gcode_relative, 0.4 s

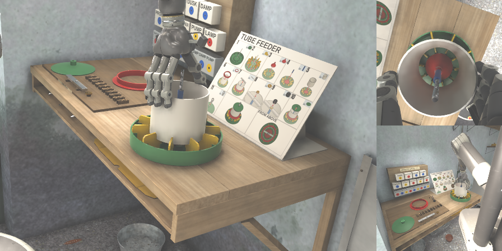R 697 -2 1005, 18 -10 -98, -64 -77 -3, 152, tips 0 -99 173, 30 80 179, 0 85 178, -30 80 178. Camera 703 -1223 1433, 2 92 -40, 100 2 10

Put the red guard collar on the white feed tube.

G91 G1 X0.0 Y0.0 Z16.8
M100 (thumb) 0.0 -1.4 -0.8
M100 (index) 0.0 16.5 -5.3
M100 (middle) 0.0 12.9 -4.1
M100 (ring) 0.0 15.3 -5.4
